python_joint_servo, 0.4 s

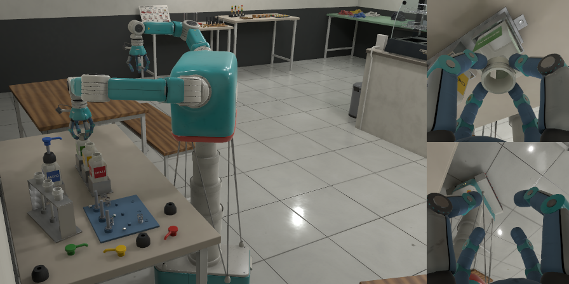R joints 84 94 -69 108 -72 94 13, 399 -423 297, -1 0 -100, -93 -36 1, 49, tips 0 -31 123, 31 0 123, 0 31 123, -31 0 123. L joints 90 43 -87 88 -83 77 18, 502 148 149, 0 0 -100, 73 -68 0, 35, tips 0 25 123, 24 0 123, 0 -24 123, -24 0 123. Torso joints 441. Base. Camera -155 1731 825, 7 -92 -39, -100 -8 2
right.servo_j([1.469, 1.639, -1.208, 1.887, -1.264, 1.649, 0.228])
right.gripper.move(0.049)
right.move_thumb(0.000, -0.031, 0.123)
right.move_index(0.031, 0.000, 0.123)
right.move_middle(0.000, 0.031, 0.123)
right.move_ring(-0.031, 0.000, 0.123)
left.servo_j([1.573, 0.750, -1.522, 1.530, -1.455, 1.348, 0.321])
left.gripper.move(0.035)
left.move_thumb(0.000, 0.025, 0.123)
left.move_index(0.024, 0.000, 0.123)
left.move_middle(0.000, -0.024, 0.123)
left.move_ring(-0.024, 0.000, 0.123)
torso.move(0.441)
base.move(0.000, 0.000, 0.000)

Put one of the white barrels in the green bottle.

right.servo_j([1.470, 1.638, -1.208, 1.888, -1.265, 1.650, 0.230])
left.servo_j([1.625, 0.834, -1.477, 1.554, -1.388, 1.428, 0.248])
left.gripper.move(0.044)
left.move_thumb(0.000, 0.029, 0.123)
left.move_index(0.028, 0.000, 0.123)
left.move_middle(0.000, -0.029, 0.123)
left.move_ring(-0.028, 0.000, 0.123)
base.move(0.000, 0.000, 0.001)
